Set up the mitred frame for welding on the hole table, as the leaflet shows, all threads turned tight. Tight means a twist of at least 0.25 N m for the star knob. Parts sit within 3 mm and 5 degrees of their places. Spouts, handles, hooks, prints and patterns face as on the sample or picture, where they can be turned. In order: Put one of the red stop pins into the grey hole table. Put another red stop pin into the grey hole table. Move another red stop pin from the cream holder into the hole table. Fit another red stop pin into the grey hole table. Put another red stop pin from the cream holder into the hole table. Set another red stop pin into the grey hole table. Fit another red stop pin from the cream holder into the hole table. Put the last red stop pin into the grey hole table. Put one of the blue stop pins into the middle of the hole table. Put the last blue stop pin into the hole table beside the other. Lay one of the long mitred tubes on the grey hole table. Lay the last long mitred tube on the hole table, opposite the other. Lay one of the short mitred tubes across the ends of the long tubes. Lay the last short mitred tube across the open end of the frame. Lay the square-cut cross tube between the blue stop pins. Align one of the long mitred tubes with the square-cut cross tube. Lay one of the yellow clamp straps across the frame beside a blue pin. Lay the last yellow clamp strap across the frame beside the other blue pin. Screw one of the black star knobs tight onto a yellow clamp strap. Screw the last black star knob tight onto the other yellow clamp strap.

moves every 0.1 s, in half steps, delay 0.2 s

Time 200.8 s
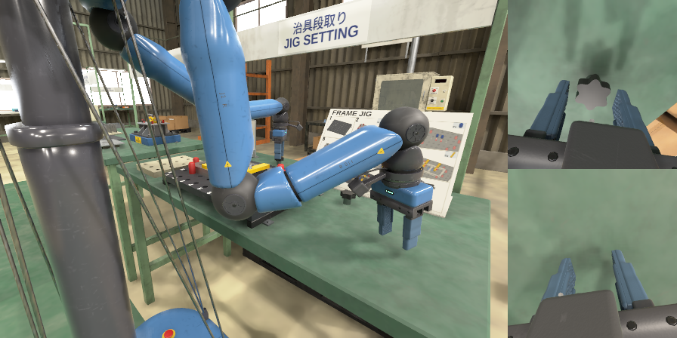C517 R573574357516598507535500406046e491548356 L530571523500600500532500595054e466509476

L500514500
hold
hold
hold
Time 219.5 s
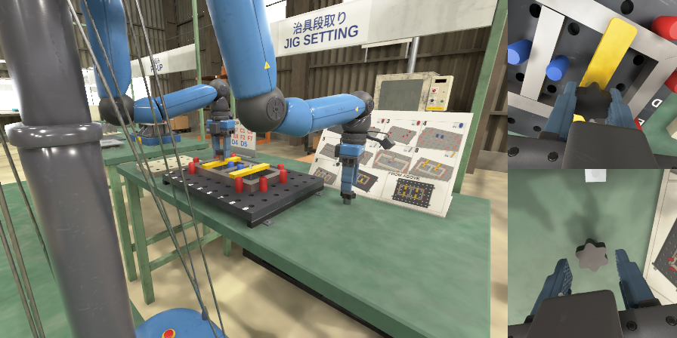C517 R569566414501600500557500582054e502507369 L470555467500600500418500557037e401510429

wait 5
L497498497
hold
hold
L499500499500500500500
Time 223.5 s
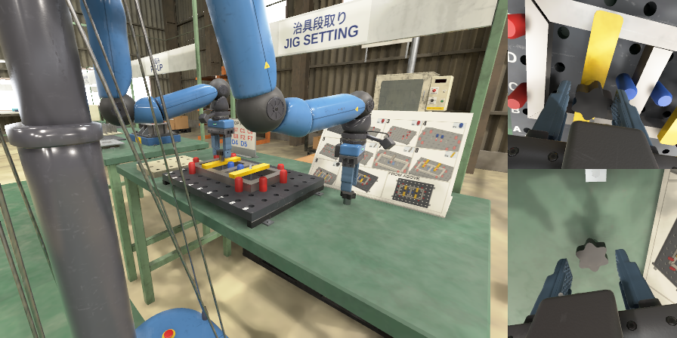C517 R569566414501600500557499582054e503507369 L470555467500600499580500440051e401510429

L499500499500398500500
L500498500501398501500
L500498500501398501500
L500500500500398500500
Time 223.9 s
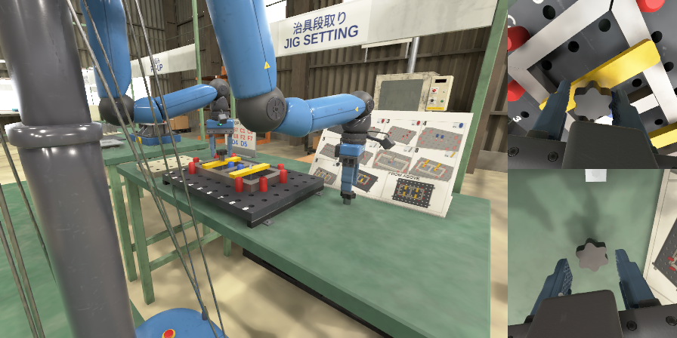C517 R569566414501600500557499582054e503507369 L470555467500600499599500514051e401510429

L500500500500400500500
L500500500500408500500
L500500500500426500500
L499500499500458500500
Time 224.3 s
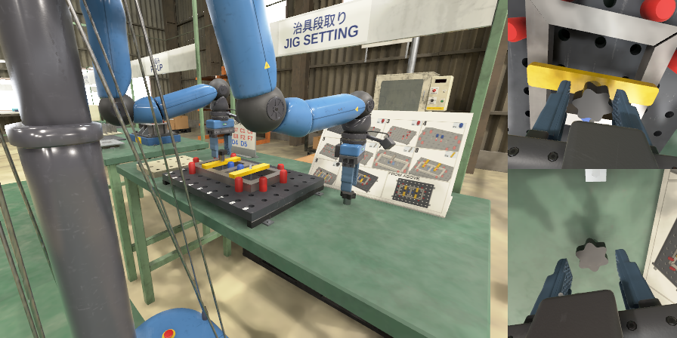C517 R569566414501600500557499582054e503507369 L470555467500600500562500579051e401510429

hold
hold
hold
hold
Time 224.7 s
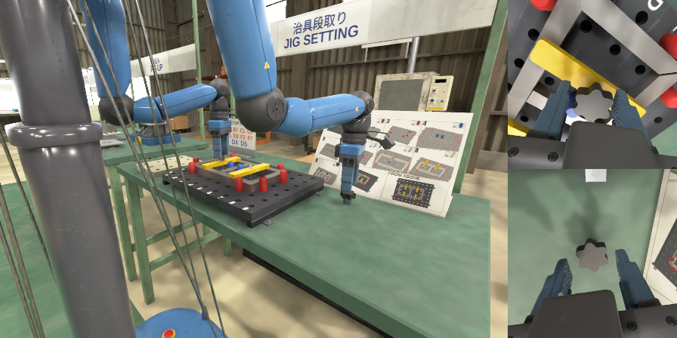C517 R569566414501600500557499582054e503507369 L469555467500600500531500595051e401510429

hold
L501500501
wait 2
L500500500500500500460
L500500500500500500460
L500500500500500500460
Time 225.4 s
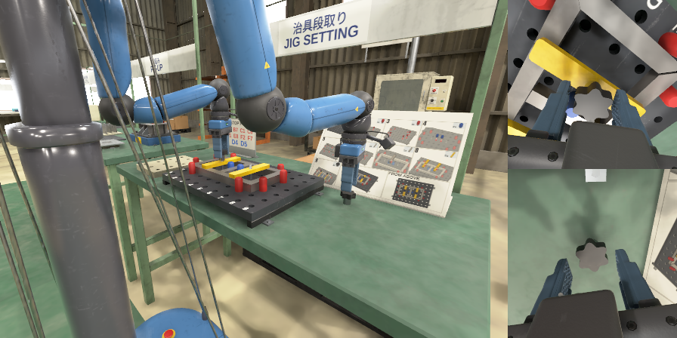C517 R569566414501600500557499582054e503507369 L470555467500600500531500595051e401510429

L500500500500500500460
L499500499500500500462
hold
hold
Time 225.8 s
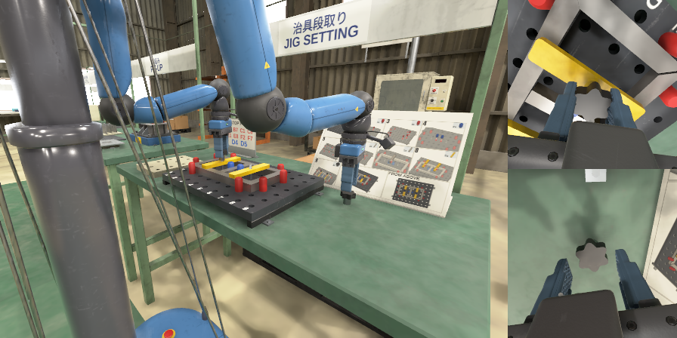C517 R569566414501600500557499582054e503507369 L470555467500600500531500595037e401510429

L499500499500520500500
L499500499500552500500
L499500499500578500500
L499500499500594500500
L499500499500600500500
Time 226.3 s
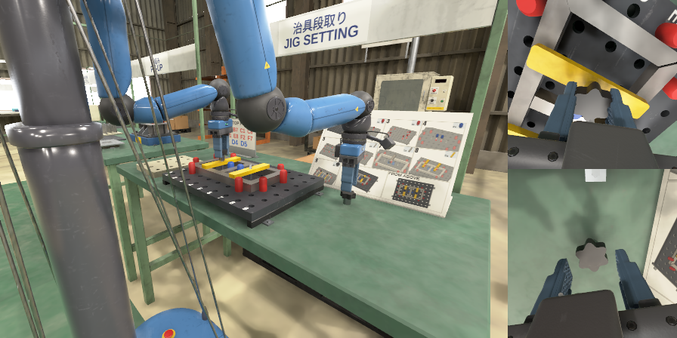C517 R569566414501600500557499582054e503507369 L470555467500600500548500588037e401510429

L499500499499602499500
L499500499499602499500
L499500499499602499500
L499500499499602499500
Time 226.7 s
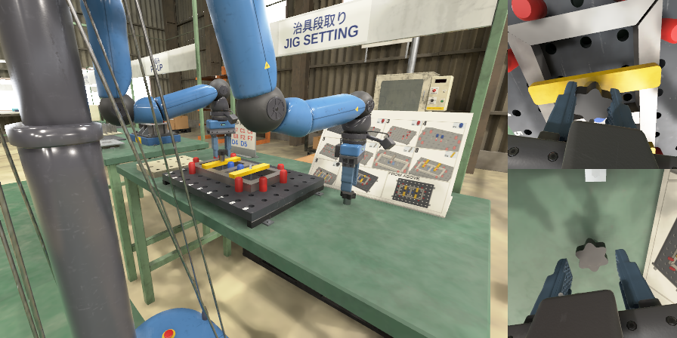C517 R569566414501600500557499582054e503507369 L470555467500600500594500533037e401510429

L499500499499602499500
L499500499499602499500
L499500499497602500500
L499500499497602500500
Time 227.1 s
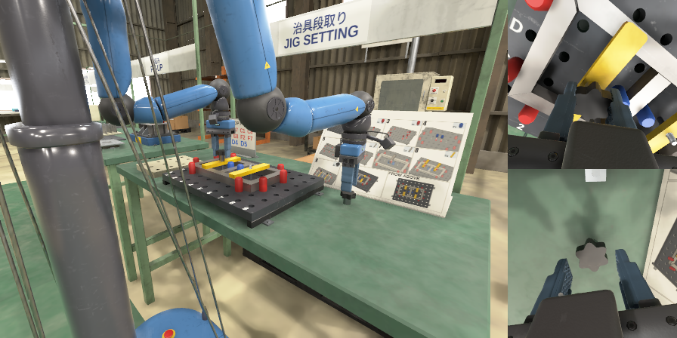C517 R569566414501600500557499582054e503507369 L470555467500600500591500458037e401510429

L499500499496602499500
L499500499496602499500
L499500499497602500500
L499500499496602502500
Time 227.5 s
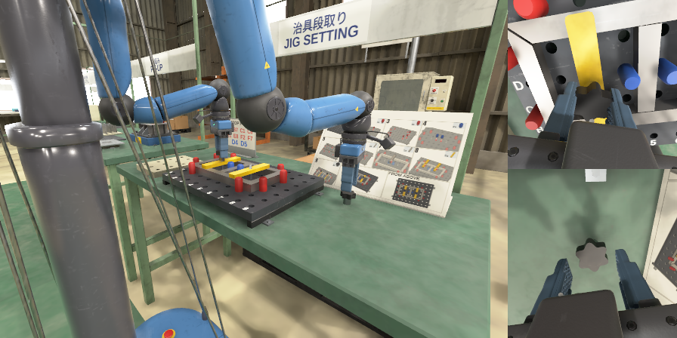C517 R569566414501600500557499582054e503507369 L470555467500600500536500407037e401510429

L499500499496602502500
L499500499496602502500
L499500499496604502500
L499500499496602502500
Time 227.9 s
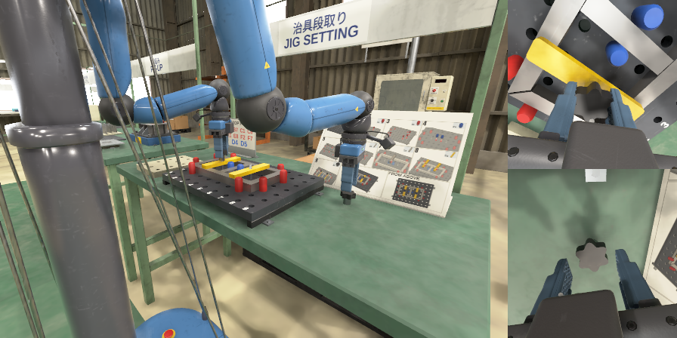C517 R569566414501600500557499582054e503507369 L470555467500600500460500408037e401510429

L499500499496602502500
L499500499497602503500
L499500499497602503500
L499500499497602503500
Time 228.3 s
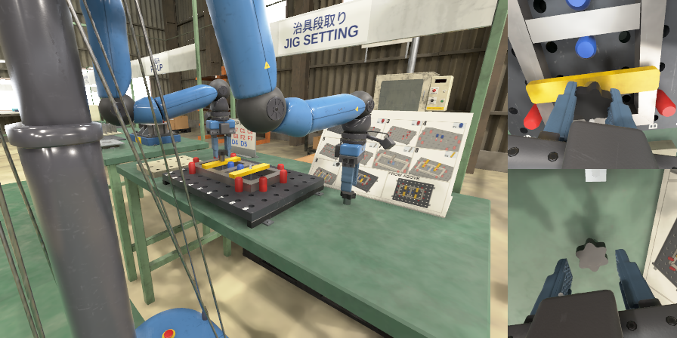C517 R569566414501600500557499582054e503507369 L470555467500600500407500463037e401510429

L499500499499602501500
L499500499499596501500
L499500499499586501500
L499500499499558501500
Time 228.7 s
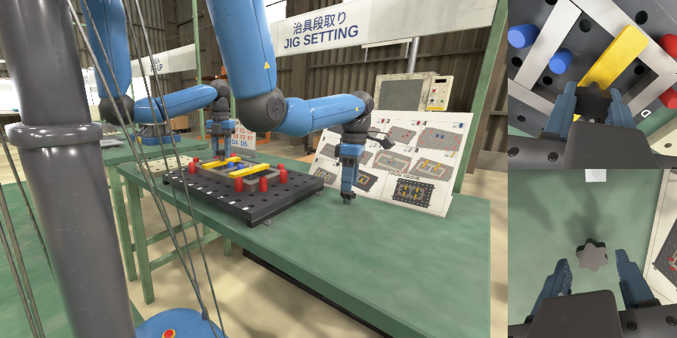C517 R569566414501600500557499582054e503507369 L470555467500600500408500538037e401510429

L499498499499526501500
hold
hold
hold
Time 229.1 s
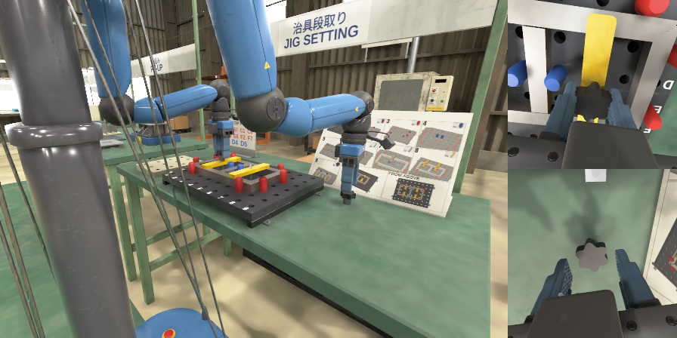C517 R569566414501600500557499582054e503507369 L470555467500600500433500574037e401510429

L499498499499498501514
hold
hold
hold
L500500500
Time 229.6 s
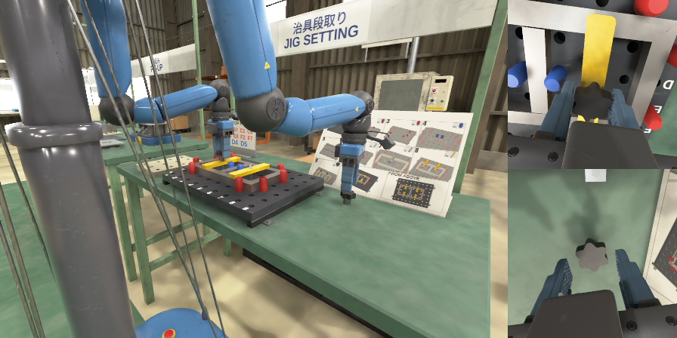C517 R569566414501600500557499582054e503507369 L470555467500600500433500574049e401510429

L500500500500480500500
L500500500500448500500
L500500500500422500500
L500500500500408503500
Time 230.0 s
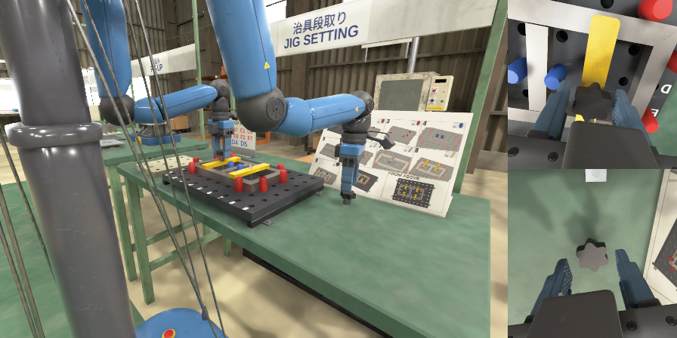C517 R569566414501600500557499582054e502507369 L470555467499600499425500566051e401510429

L499500499500400503500
L499500499501398501500
L500500500500398500500
L500498500500398500500
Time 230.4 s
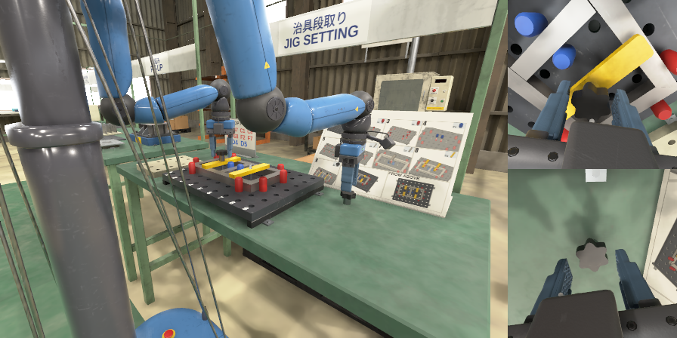C517 R569566414501600500557499582054e503507369 L470555467499600499400499501051e402510429

L500498500501398501500
L500500500501398501500
L500500500500398500500
L500500500500398500500
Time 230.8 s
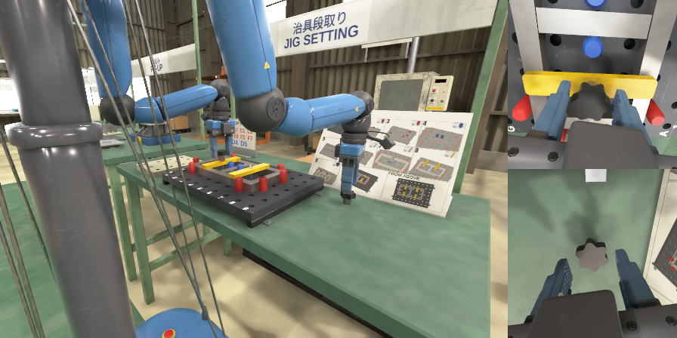C517 R569566414501600500557499582054e503507369 L470555467499600499428499431051e401510429

L500500500499398501500
L500500500499398501500
L500498500501398501500
L500498500501398501500
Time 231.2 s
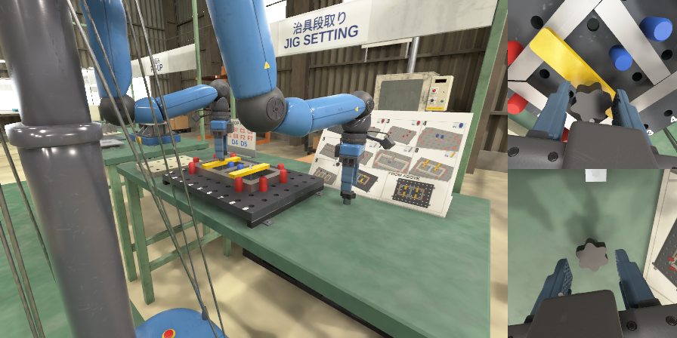C517 R569566414501600500557499582054e503507369 L470555467500600498497498400051e401510429

L499500499501398501500
L499500499500398500500
L500500500500398500500
L500500500500398500500
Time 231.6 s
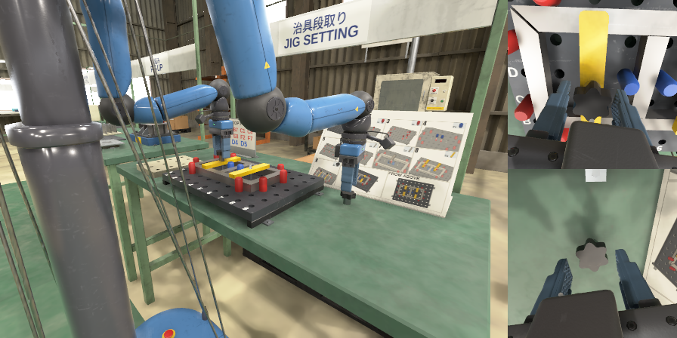C517 R569566414501600500557499582054e503507369 L470555467500600499568500426051e401510429

L500500500501398501500
L500498500500398503500
L500498500500400500500
L500500500500398500500
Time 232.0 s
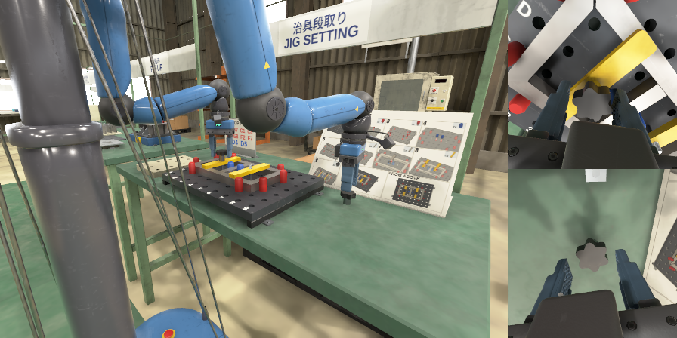C517 R569566414501600500557499582054e503507369 L470555467500600500600500495051e401510429

L500500500500398500500
L500500500501398501500
L500500500501404501500
L500500500500414500500
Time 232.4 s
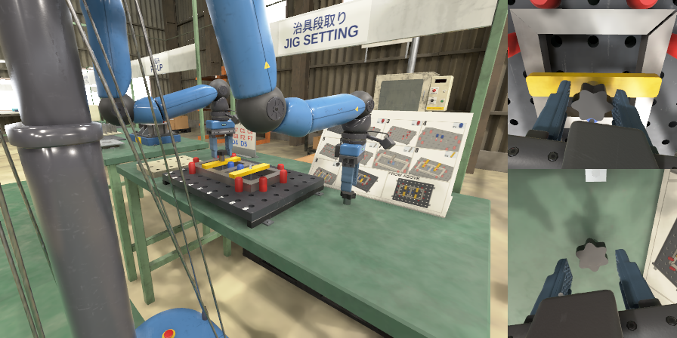C517 R569566414501600500557499582054e503507369 L470555467500600499575500566051e401510429

L500498500500442500500
L500498500500476500500
L500500500500494500500
hold
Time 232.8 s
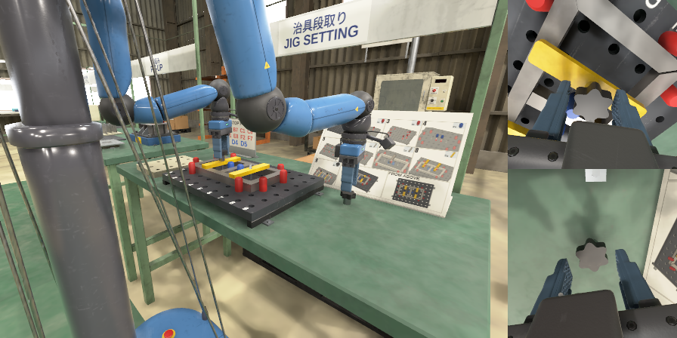C517 R569566414501600500557499582054e503507369 L470555467500600500531501595051e401510429

L499500499500500500460
L500500500500500500460
L500498500500500500460
hold
L500500500500500500460
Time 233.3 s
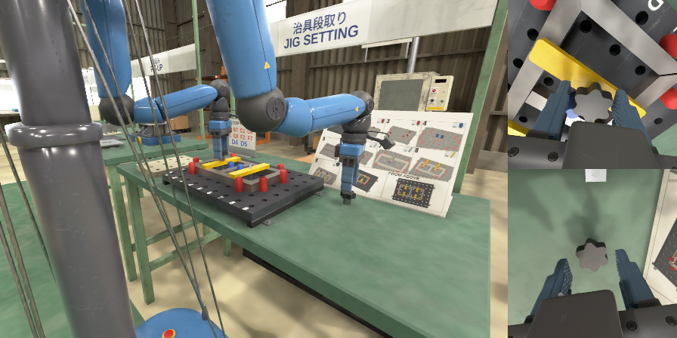C517 R569566414501600500557499582054e503507369 L470555467500600499530501595051e401510429

L499500499500502500490
L499500499500502500490
L499500499500520500490
L499500499500552500500
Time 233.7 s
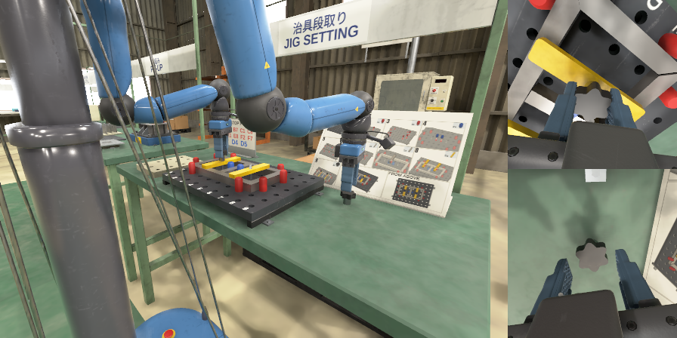C517 R569566414501600500557499582054e503507369 L470555467500600500531500595037e401510429

L499500499500578500500
L499500499499594499500
L499500499499600499500
L499500499499602499500
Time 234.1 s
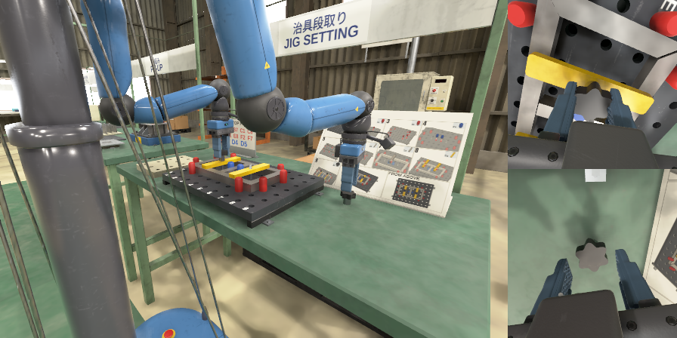C517 R569566414501600500557500582054e503507369 L470555467499600500561501579037e401510429

L499500499499602499500
L499500499499602499500
L499500499497602497500
L499500499497602497500
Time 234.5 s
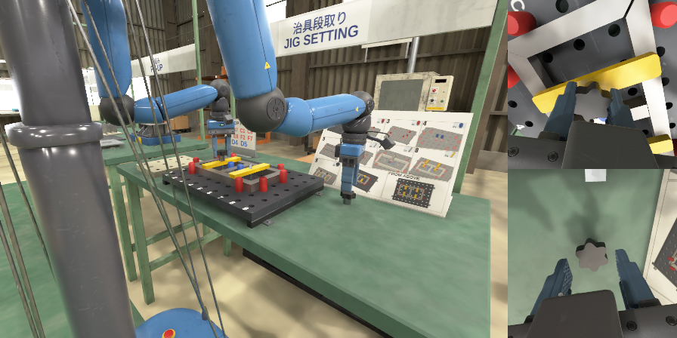C517 R569566414501600500557499582054e503507369 L470555467499600500599501514037e401510429

L499500499496602499500
L499500499496602499500
L499500499496604499500
L499500499496602499500
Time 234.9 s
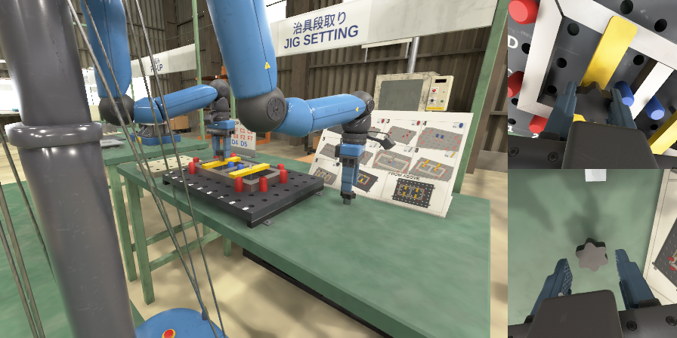C517 R569566414501600500557499582054e503507369 L470555467500600500581501441037e401510429

L499500499494602500500
L499500499496602502500
L499500499496602502500
L499500499496602502500
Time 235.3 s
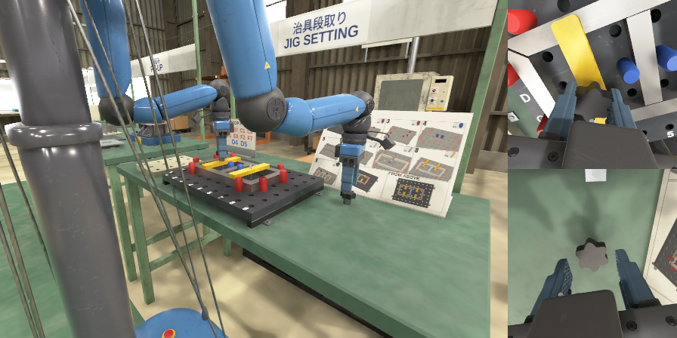C517 R569566414501600500557499582054e503507369 L470555467500600500516500401037e401510429

L499500499496602502500
L499500499496602502500
L499500499496602502500
L499500499497602503500
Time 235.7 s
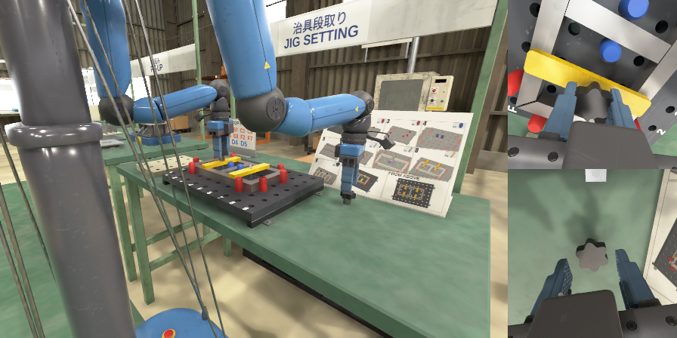C517 R569566414501600500557499582054e503507369 L470555467500600500443500418037e401510429

L499500499497604503500
L499500499497602503500
L499500499497602503500
L499500499497602503500
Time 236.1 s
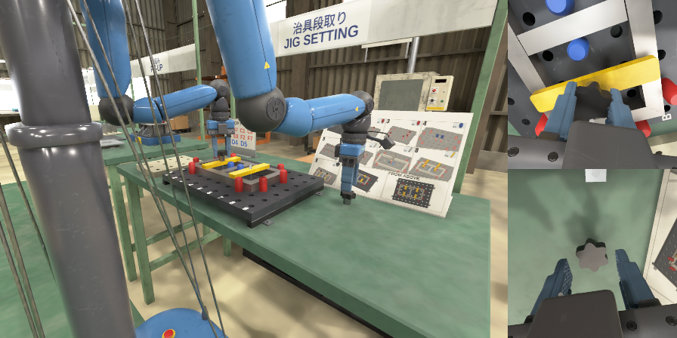C517 R569566414501600500557499582054e503507369 L470555467500600500402500481037e401510429

L499500499500596503500
L499500499500586503500
L499500499500560503500
L499500499500526503500
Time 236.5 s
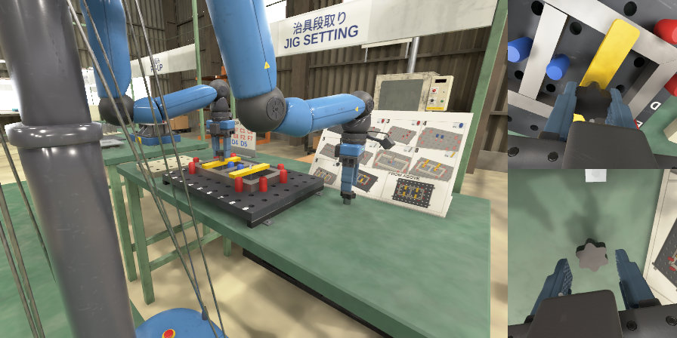C517 R569566414501600500557499582054e503507369 L470555467500600500416500554037e401510429

hold
hold
L499500499500500503514
hold
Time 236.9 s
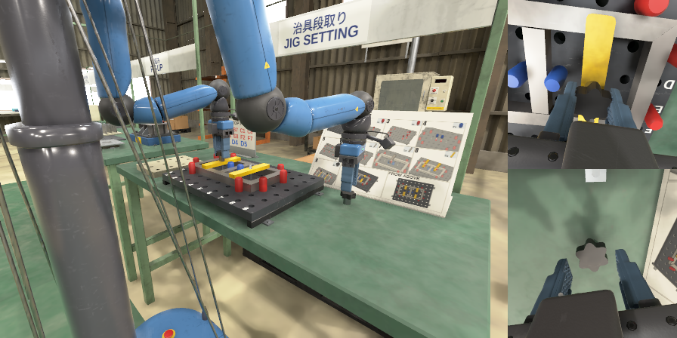C517 R569566414501600500557499582054e503507369 L470555467500600500433501574037e401510429

hold
hold
hold
hold
L500500500500492500500
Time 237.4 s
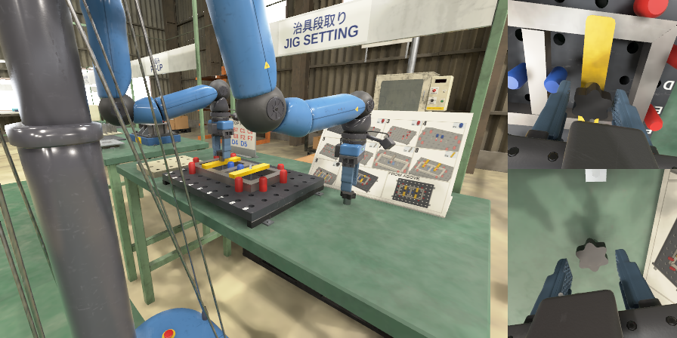C517 R569566414501600500557499582054e503507369 L470555467499600500433500575051e401510429

L500500500500464500500
L500500500500434500500
L500500500500412500500
L500500500501402501500
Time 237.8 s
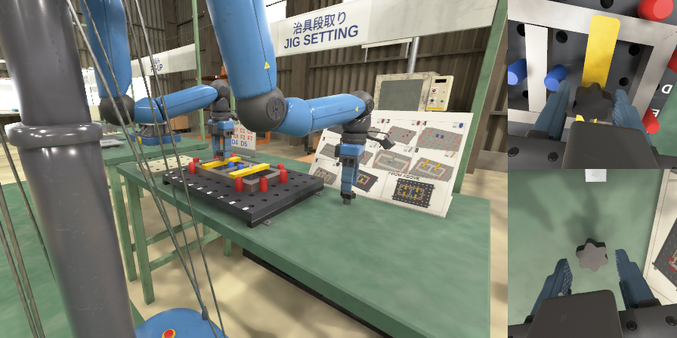C517 R569566414501600500557499582054e502507369 L470556467499600499425500566051e401510429

L499500499500400503500
L500498500500400500500
L500498500500398500500
L499500499500396500500
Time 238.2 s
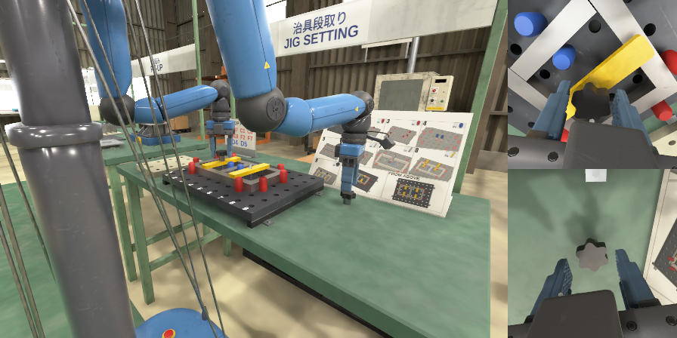C517 R569566414501600500557499582054e503507369 L470556467499600499400499501051e401510429

L500500500501398501500
L500500500500398503500
L500500500500398500500
L500500500500398500500
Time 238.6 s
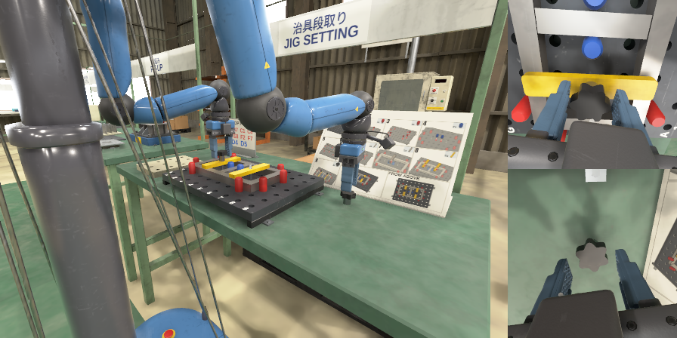C517 R569566414501600500557499582054e503507369 L470556467499600499427499431051e401510429

L500498500500398500500
L500498500501398501500
L499500501501398501500
L500500500500398500500
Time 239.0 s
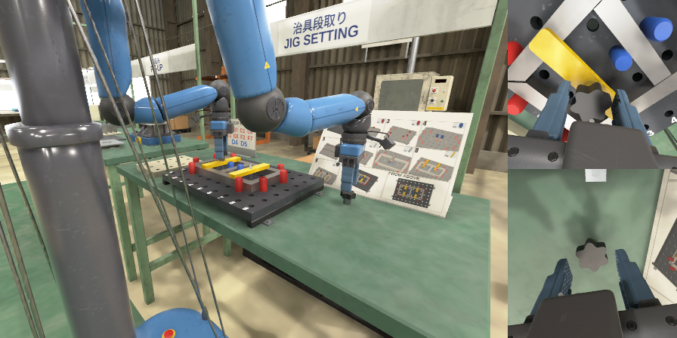C517 R569566414501600500557499582054e503507369 L470555467500600499496499400051e401510429

L500500500500398500500
L500500500500398500500
L500500500500398500500
L500498500500398500500
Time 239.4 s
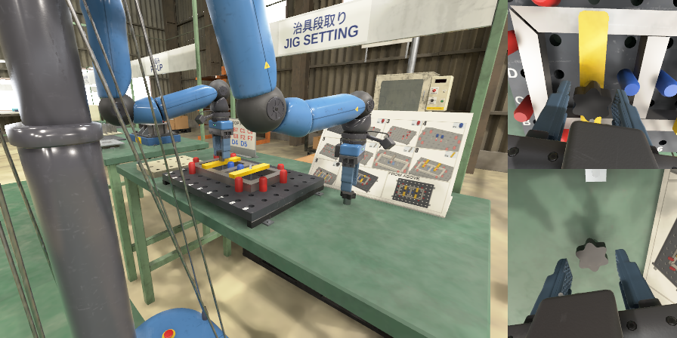C517 R569566414501600500557499582054e503507369 L470556467500600499568499426051e401510429

L500498500499398501500
L500500500499398501500
L500500500501398501500
L500500500501398501500
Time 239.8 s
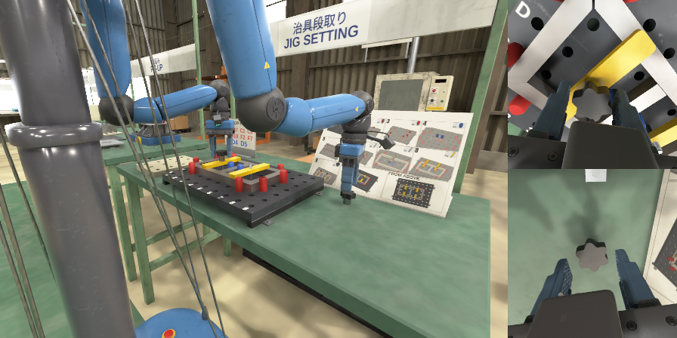C517 R569566414501600500557499582054e503507369 L470555467500600499600500494051e401510429

L499500499501398501500
L499500499500402500500
L500498500500410500500
L500498500500426500500
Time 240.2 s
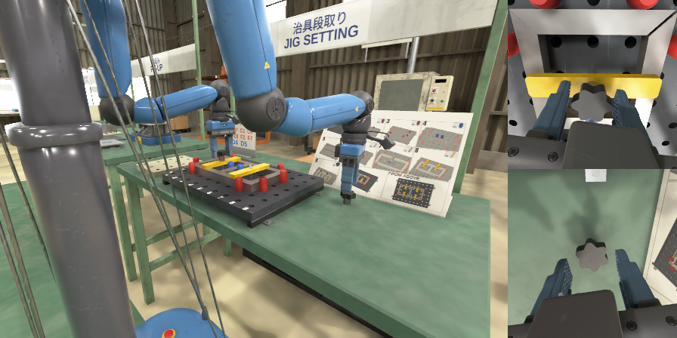C517 R569566414501600500557499582054e503507369 L470556467499600500575501566051e401510429

L500500500500458500500
L500500500500486500500
hold
hold
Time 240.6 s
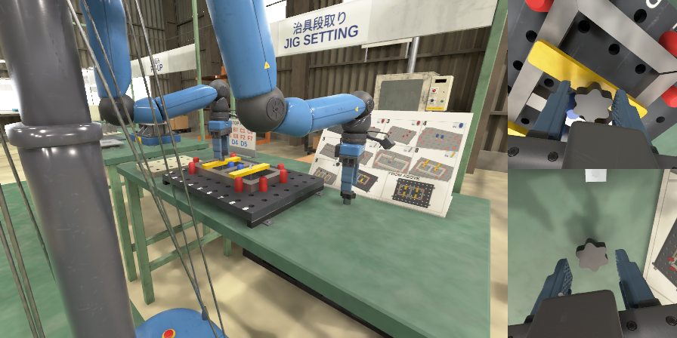C517 R569566414501600500557499582054e503507369 L470556467500600499532501595051e401510429

L500500500500500500460
L500500500500500500460
L500500500500500500460
L500500500500500500460
L499500499500502500490
